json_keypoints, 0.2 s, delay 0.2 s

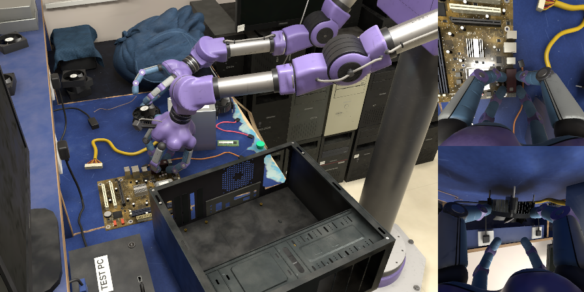R 858 -146 850, 81 44 -38, -10 75 65, 95, tips 0 -68 179, 61 5 179, 0 47 177, -47 0 177. L 830 97 790, 32 -10 -94, 75 -57 32, 34, tips 0 27 179, 24 -1 178, 1 -26 179, -25 1 178. Camera 845 1130 1681, -14 -76 -63, -98 17 0
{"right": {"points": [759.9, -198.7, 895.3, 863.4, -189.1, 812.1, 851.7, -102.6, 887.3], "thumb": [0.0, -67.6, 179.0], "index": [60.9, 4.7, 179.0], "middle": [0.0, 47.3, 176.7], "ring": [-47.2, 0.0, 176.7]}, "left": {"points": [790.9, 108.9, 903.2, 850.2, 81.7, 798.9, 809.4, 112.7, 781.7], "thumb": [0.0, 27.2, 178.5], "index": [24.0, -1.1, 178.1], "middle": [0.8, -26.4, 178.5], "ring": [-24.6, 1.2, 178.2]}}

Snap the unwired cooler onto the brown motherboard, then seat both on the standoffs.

{"right": {"points": [722.8, -231.2, 894.4, 826.8, -222.4, 810.5, 814.2, -133.6, 888.2], "thumb": [0.0, -64.0, 178.0], "index": [54.9, -2.3, 178.0], "middle": [0.0, 54.2, 177.7], "ring": [-54.2, 0.0, 177.7]}, "left": {"points": [790.9, 109.2, 903.9, 844.8, 86.0, 797.4, 815.2, 108.4, 784.7], "thumb": [0.0, 21.4, 176.2], "index": [19.0, 3.9, 176.1], "middle": [-2.2, -16.5, 173.5], "ring": [-18.6, -2.8, 175.2]}}
